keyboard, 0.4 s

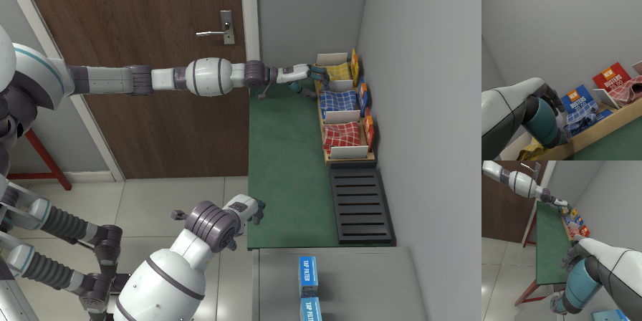R -71 936 513, 1 100 0, 53 0 85, 71, tips 21 13 153, 29 104 155, 5 103 154. L 213 1050 1163, 74 67 -3, -67 74 3, 41, tips 21 -27 153, 30 -89 154, 6 -88 154. Base. Camera 1125, -6 78 62, 100 8 0

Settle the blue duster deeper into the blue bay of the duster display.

L> a18 r13 s8 i1 q1 j2
